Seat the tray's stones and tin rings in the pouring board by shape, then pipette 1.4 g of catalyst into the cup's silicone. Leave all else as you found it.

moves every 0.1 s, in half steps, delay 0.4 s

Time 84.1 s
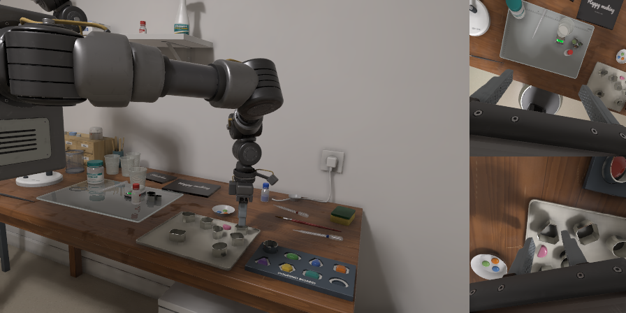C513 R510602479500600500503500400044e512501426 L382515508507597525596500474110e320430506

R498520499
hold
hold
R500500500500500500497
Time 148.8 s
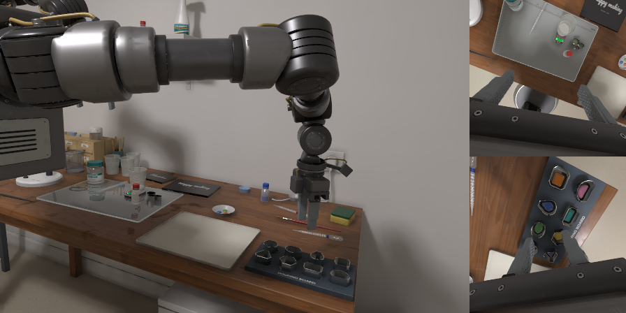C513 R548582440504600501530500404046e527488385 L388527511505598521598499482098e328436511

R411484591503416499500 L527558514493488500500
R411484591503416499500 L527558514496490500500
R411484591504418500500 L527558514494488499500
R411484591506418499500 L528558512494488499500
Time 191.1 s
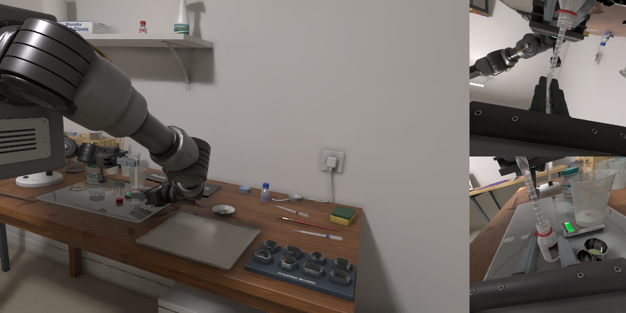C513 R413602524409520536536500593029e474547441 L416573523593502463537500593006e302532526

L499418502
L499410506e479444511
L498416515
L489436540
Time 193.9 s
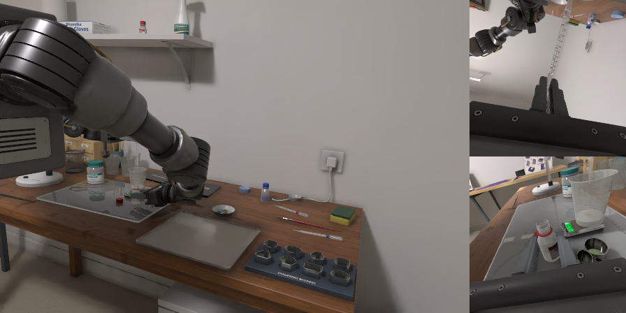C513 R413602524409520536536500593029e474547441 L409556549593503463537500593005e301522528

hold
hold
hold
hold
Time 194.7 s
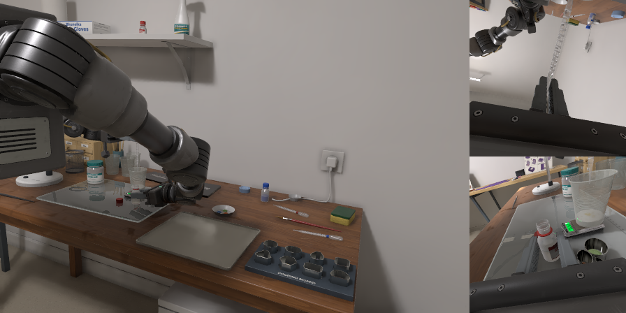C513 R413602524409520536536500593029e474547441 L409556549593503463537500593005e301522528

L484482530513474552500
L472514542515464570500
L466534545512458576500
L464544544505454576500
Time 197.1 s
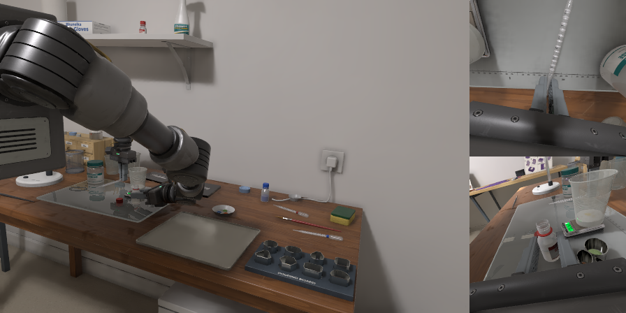C513 R413602524409521536536500593029e474547441 L386607573500600500413500550005e351508530

L500506500500500500513
hold
hold
hold
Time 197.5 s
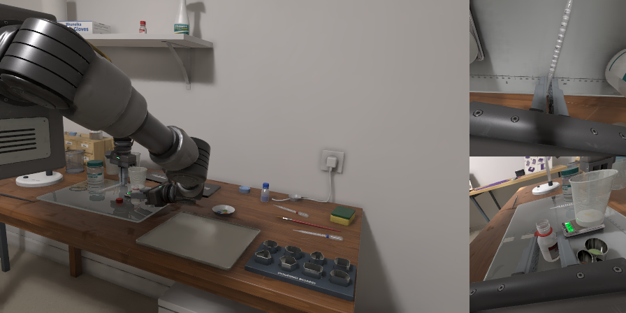C513 R413602524409520536537500593029e474547441 L386610573500600500413500550005e352511529

hold
hold
L502496501
L502484501
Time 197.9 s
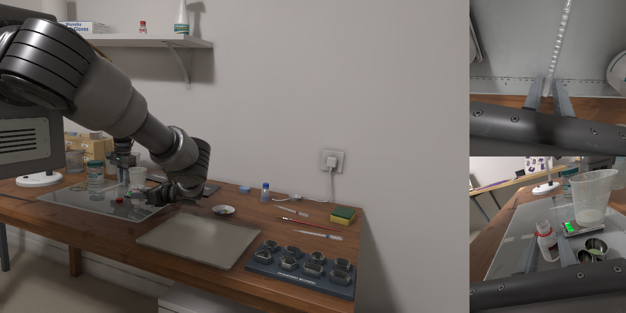C513 R413602524409520536536500593029e474547441 L386611573500600500413500550018e352511529

L499470502
L499462502
L498466499
L503478499
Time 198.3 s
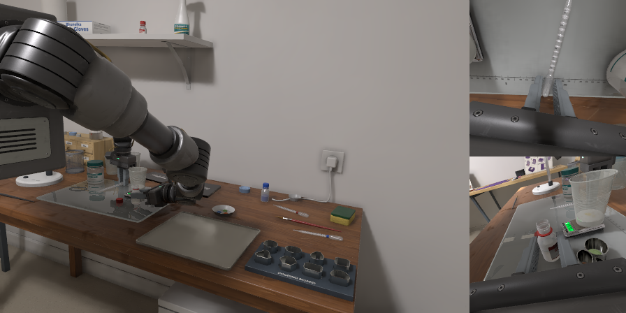C513 R413602524409520536536500593029e474547441 L386610573500600500413500550018e352510529

L500490500
hold
hold
hold
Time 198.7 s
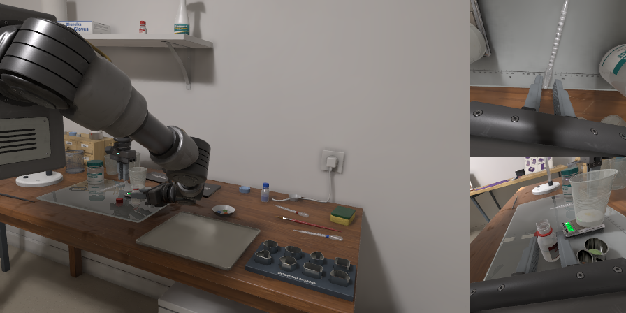C513 R413602524409521536536500593029e474547441 L386605573500600500413500550018e350506530

L500480500500490500515
L500458500500474500500
L502428501500446500500
L499416497500420500500
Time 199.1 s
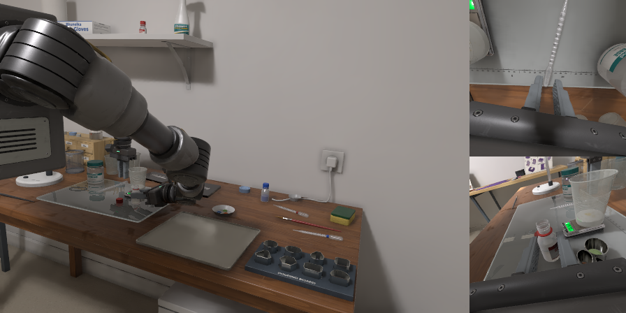C513 R413602524409521536536500593029e474547441 L386603573500600500413500550018e349505530

L504410490500406500500
L505418480498402499500e470456507
L512428461498402499500e472448504
L516438444500402500500e476444501
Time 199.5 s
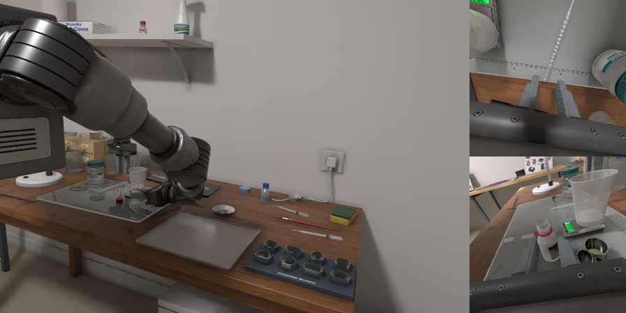C513 R413602524409520536536500593029e474547441 L386597573500600500406500535033e347501531

L522454426499402502500e479448499
L524472419497400501500e485462498
L525492414498400499500e489476498
L526506412498400499500e498490499
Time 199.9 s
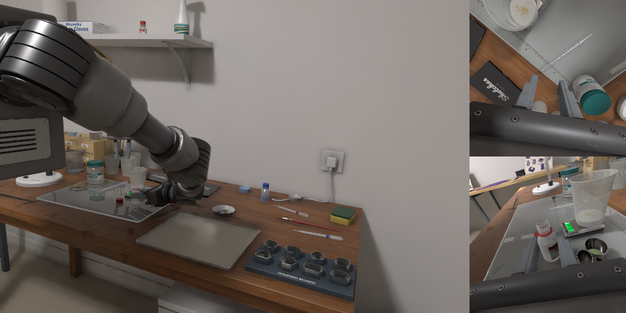C513 R413602524409520536536500593029e474547441 L387579568500600500406501467033e340489533

L526520412498400499500e504506500
L525532414498400499500e514514499
L524544419497400501500e522524499
L523552425497400501500e523538500
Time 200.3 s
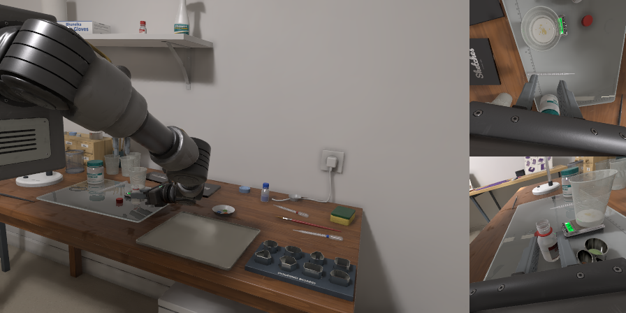C513 R413602524409520536536500593029e475547441 L392574553500600501445501417033e338484532

L521560431498402499500e524554499
L518566436500404500500e523558500
L516558447500418500500
L513544459500436500500
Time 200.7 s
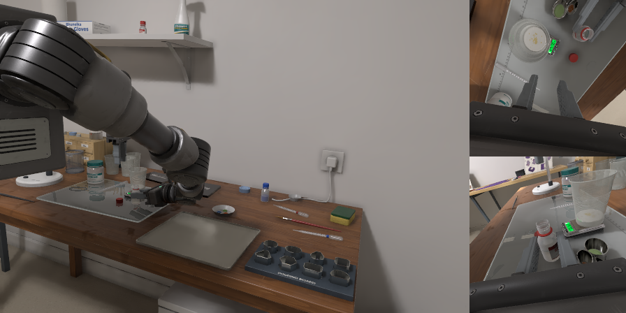C513 R413602524409520536536500593029e474547441 L396580537500600500506500400033e341488532

L506526478500464500500
hold
hold
L500500500
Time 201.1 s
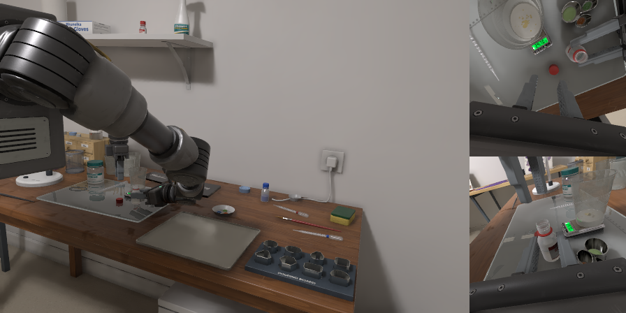C513 R413602524409520536536500593029e474547441 L399592526500600500559500420033e346498532

hold
L500514500
L499540502
L499564502500498500500
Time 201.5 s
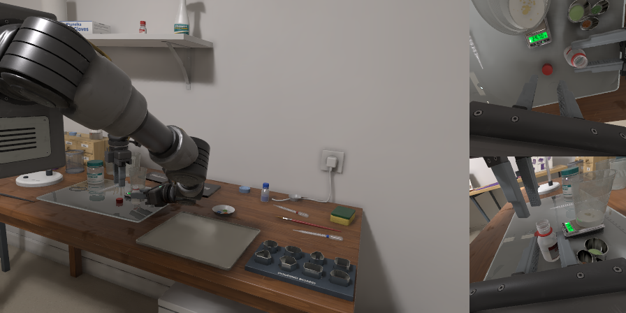C513 R413602524409520536536500593029e474547441 L400594524499600500568500426033e346500532

L499574502
L500568500
L500552500
L500530500
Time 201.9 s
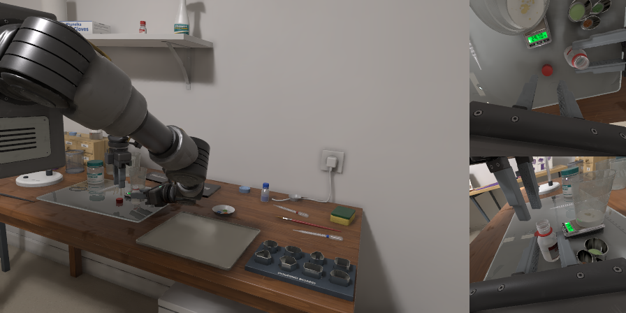C513 R413602524409520536536500593029e474547441 L400598524499600500568500426033e347504531

L499514502
hold
hold
hold
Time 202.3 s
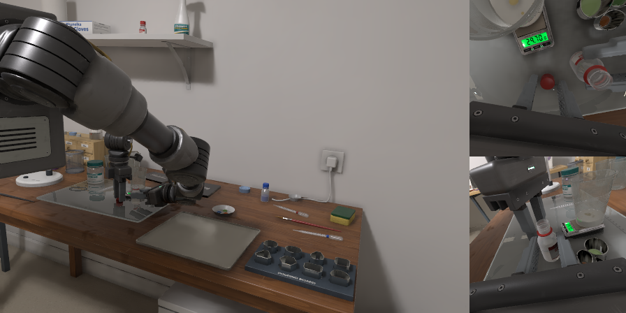C513 R413602524409520536536500593029e474547441 L400610524499600500568500427033e348511530

L500500500500500500496
hold
hold
L500500500500500500496
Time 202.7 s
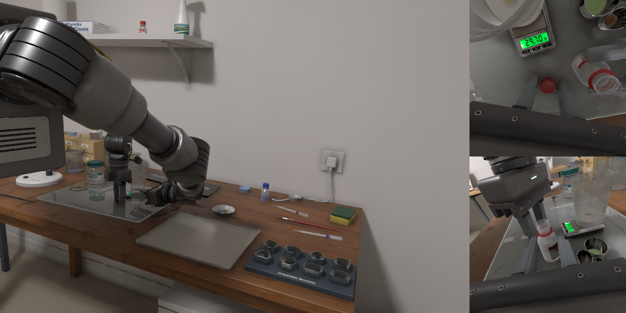C513 R413602524409520536536500593029e474547441 L400611524500600500568500427033e348512530

hold
L500500500500500500496
hold
L500500500500500500496
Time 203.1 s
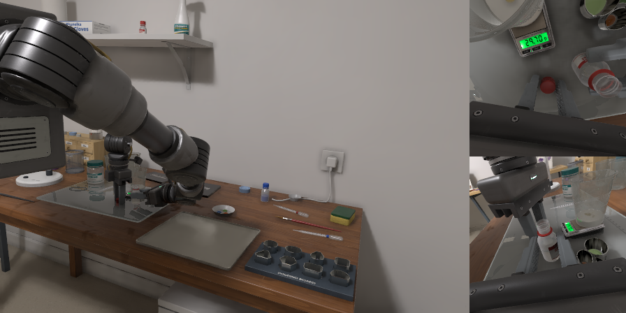C513 R413602524409520536536500593029e474547441 L400611524500600500568500427025e348512530

hold
L500500500500500500496
hold
hold
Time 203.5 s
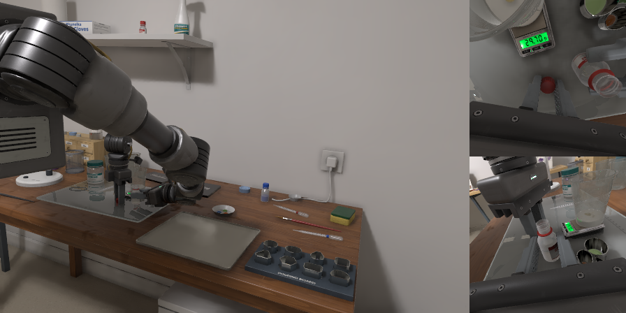C513 R413602524409520536536500593029e474547441 L400611524500600500568500427023e348512530

L500474500
L500448500e493460507
L502416501e489440510
L503400499500502500500e495428509
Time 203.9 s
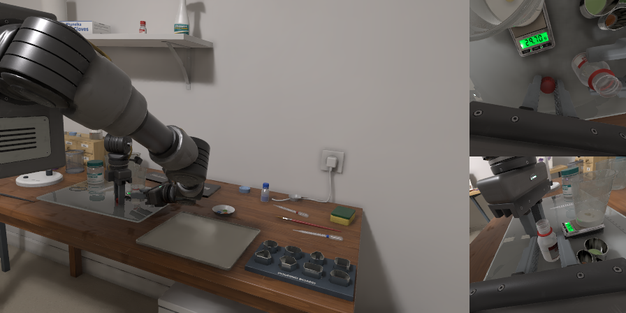C513 R413602524409520536536500593029e474547441 L400611524500600500568500427022e348512530

L519392500500508500500e505422503
L539404501499514502500e530414493
L567446501499526502500e567440478
L583484502499534502500
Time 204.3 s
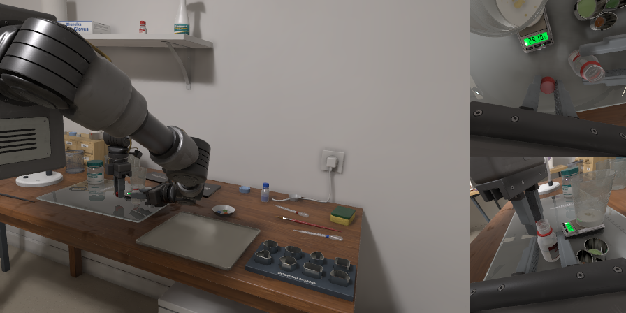C513 R413602524409520536536500593029e475547441 L400603524500600500568500427022e347506531

L567524501500526500500
L535542500
L509536501501502498500
L502518501
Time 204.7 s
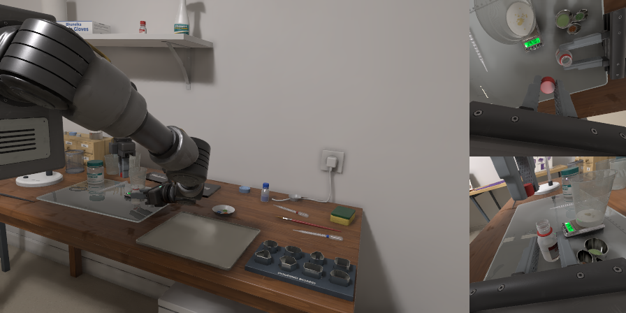C513 R413602524409520536537500593029e474548441 L408585524500600500559500419022e356491528

hold
hold
hold
L500504500500494500500
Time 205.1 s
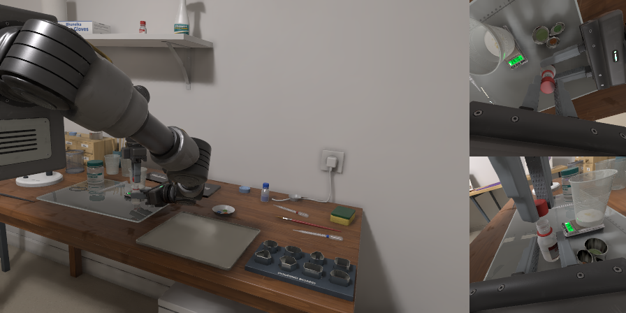C513 R413602524409521536536500593029e475547441 L415591524500600500552500415022e361495527

L500510500500488500500
L500516500500488500500
L500516500
L500512500
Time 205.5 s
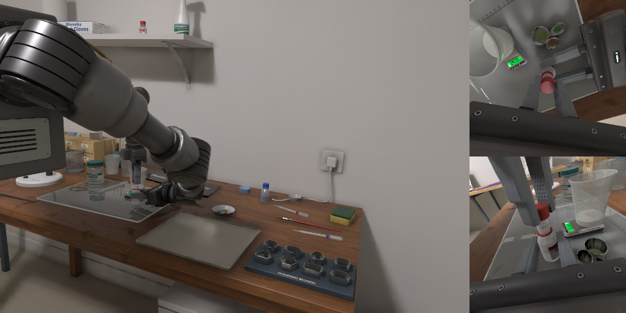C513 R413602524409520536536500593029e475547441 L415591524500600500552500415022e361495527

hold
hold
L498504499
L497502498
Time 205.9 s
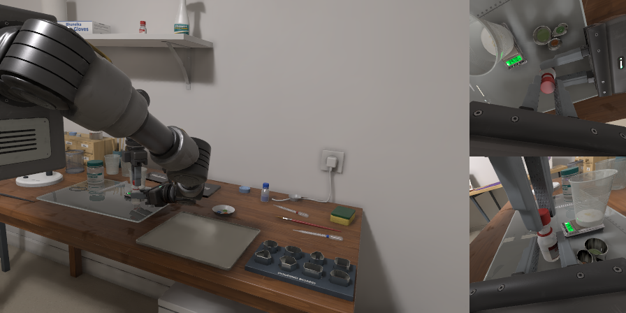C513 R413602524409520536536500593029e474547441 L415593524500600500557500418022e361497527

hold
L499502497
L503500499
L503500502
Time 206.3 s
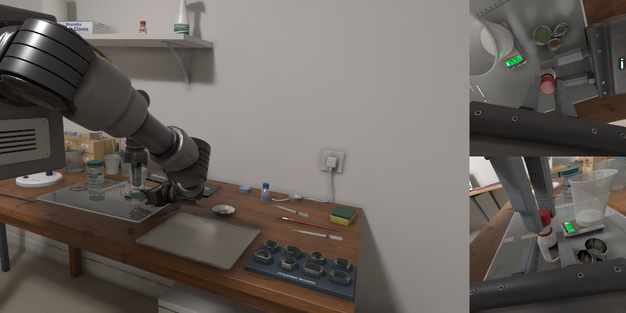C513 R413602524409520536537500593029e474547441 L415593524500600501557501418022e361497527

L501500503
L498500503
L497502501
L500504500
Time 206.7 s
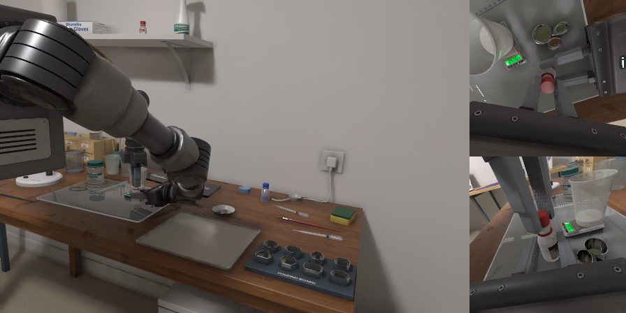C513 R414602524409520536536500593029e475547441 L415594523500600500557500418022e361497527

L501504498
hold
hold
L500506500
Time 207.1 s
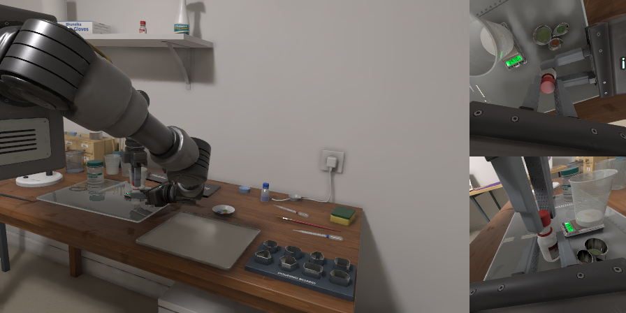C513 R414602524409520536536500593029e475547441 L415594524500600500557500418022e361498527

L500510500
L500510500
L500504500498508499500
L500504500498544499500e503488499
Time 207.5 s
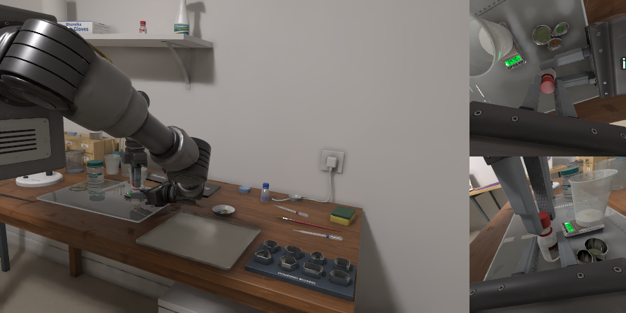C513 R414602524409520536536500593029e475547441 L415594524500600500557500418022e361498527

L500504500500588500500
L500504500500618500500
L500504500499626502500e517472492
L500504500499624502500
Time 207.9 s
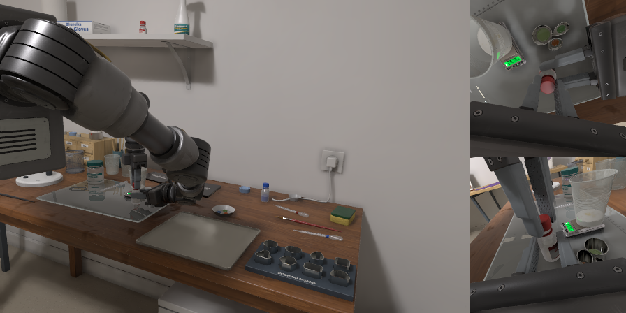C513 R413602524409521536536500593029e475547441 L415595524500600501556500417022e361499527

L500504500500626500500
L499504502500626500500
L499504502500626500500
L499504502500626500500e508492495
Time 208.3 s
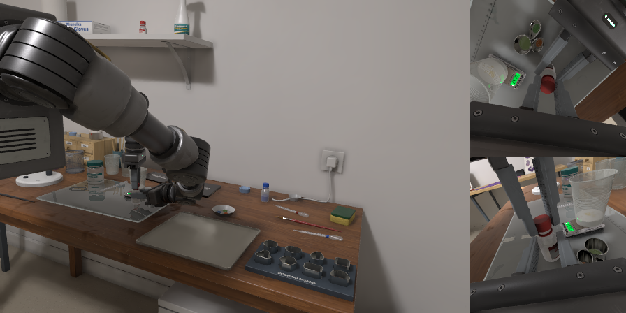C513 R413602524409521536537500593029e474547441 L415595524500600500495500400022e363494526

L501504503500626500500e500500500
L501504503500626500500e496508502
L501504503500624500500e503504499
L501504503500626500500e499506502
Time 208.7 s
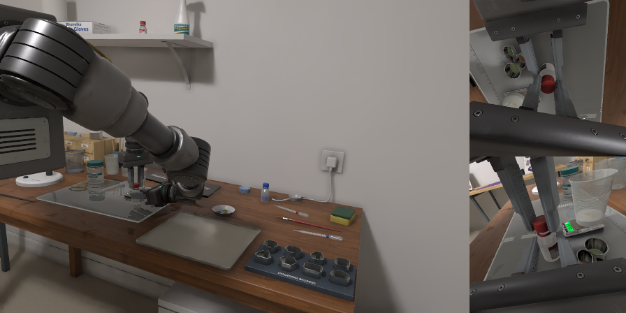C513 R413602524409521536537501593029e474547441 L415596524500600500418500443022e365489524

L501504503501626498500e500502500
L501504503501624498500e500504500
L501504503501624498500e500504500
L501504503500624500500e500502500
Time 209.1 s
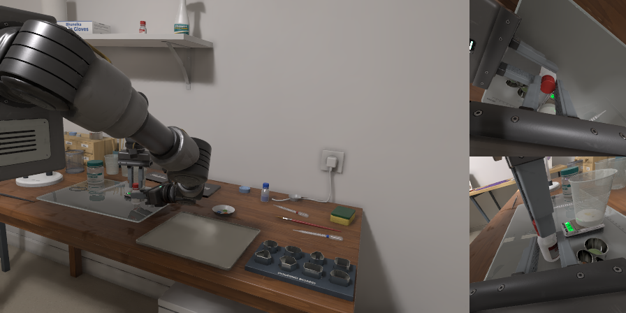C513 R414602524409521536537501593029e474547441 L415596524500600500402500521022e366489524

L502504501500626500500e500502500
L502504501500626500500e500502500
L502504501500626500500e499504502
L502504501498624499500e499504502
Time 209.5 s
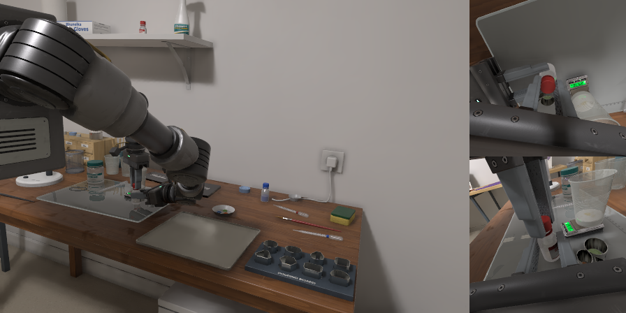C513 R414602524409521536537501593029e474547441 L415596524500600500448500586022e365489524

L502504501498626499500e500500500
L502504501498626499500e500502500
L502504501501618498500
L502504501500582500500
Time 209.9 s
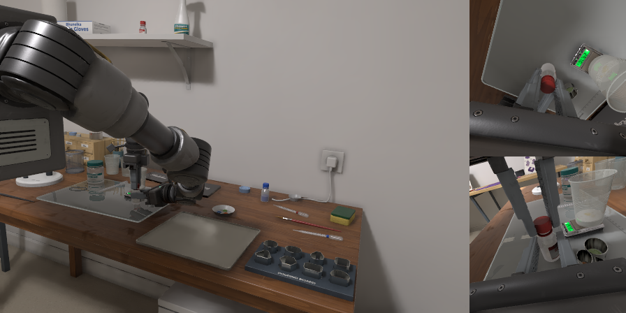C513 R414602524409521536537500593029e474547441 L415596524499600500527500596022e366490524

hold
hold
L500504500
hold
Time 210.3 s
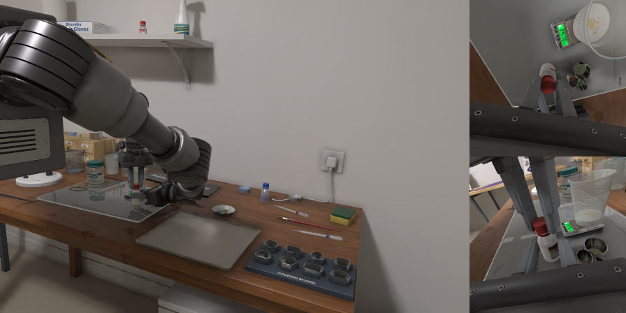C513 R414602524409521537538501593029e475548441 L415596524500600500586500550023e366488524

R498502499501498498515 L500504500500502500527
hold
hold
R498500499500496500500
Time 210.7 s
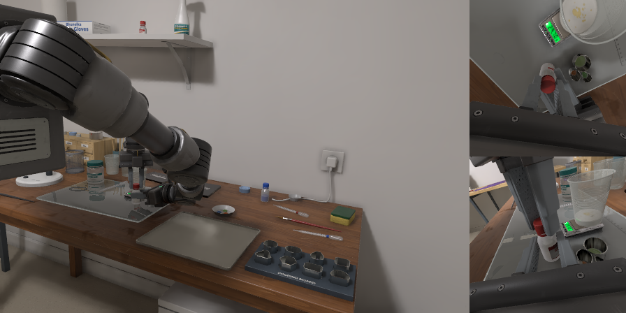C513 R414602524409521537538501593029e475548441 L415596524499600500590500543022e366488523

hold
R500498500
hold
hold
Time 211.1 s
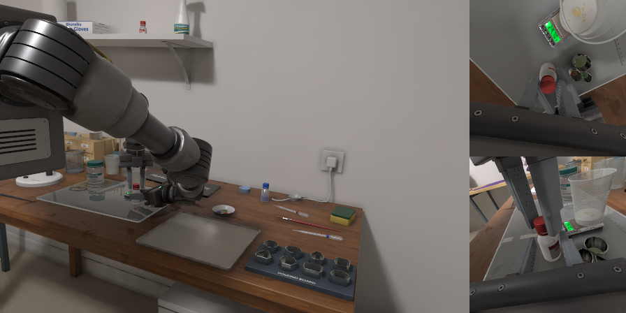C513 R413603524409521537538500593044e475548441 L415597524499600500590501543044e367489523

R506498499 L502492501
R521494492 L500466500
R543486484 L501436498
R563474473 L501404498
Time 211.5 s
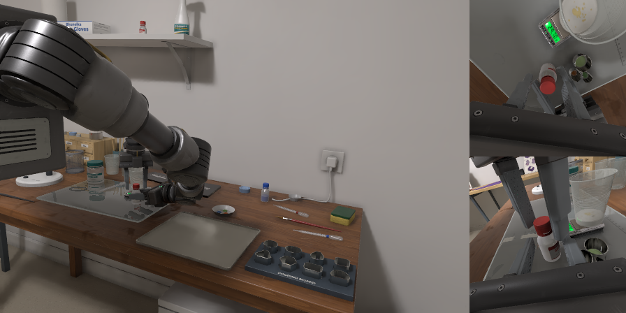C513 R413603524409521536537500593044e475547441 L415597524499600500591500542050e367488523

R575464469 L500392500
R578454468 L500402500
R572452471 L498428499
R556456478 L500462500
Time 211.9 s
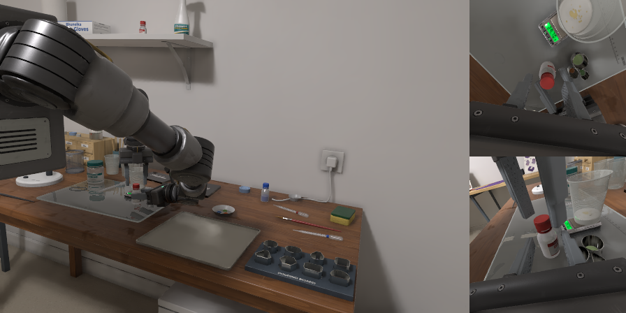C513 R418601523409521536537500593044e481545438 L415589524500600500591500542050e365481523

R540470485
R520484491 L500500500
hold
hold
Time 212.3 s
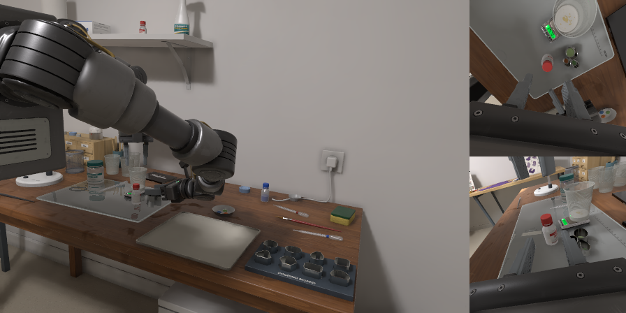C513 R432593517409521536537500593044e495538432 L415572524500600500591500542050e362470522

hold
hold
hold
hold
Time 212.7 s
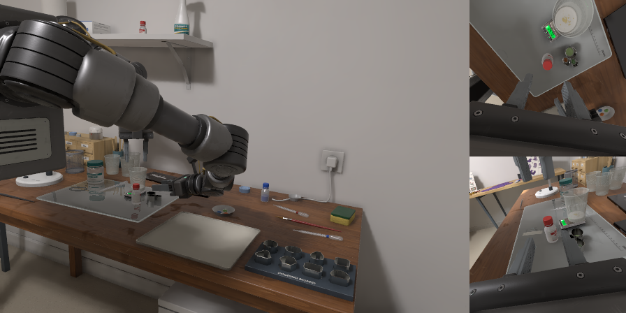C513 R436590515409521536537500593044e497537430 L415572524499600500591501542050e362470522

hold
hold
hold
hold
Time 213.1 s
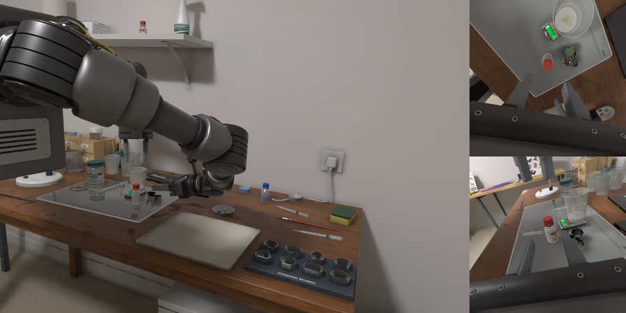C513 R436590515409521536537500593044e497537430 L415572524499600500591501542050e362470522

hold
hold
hold
hold
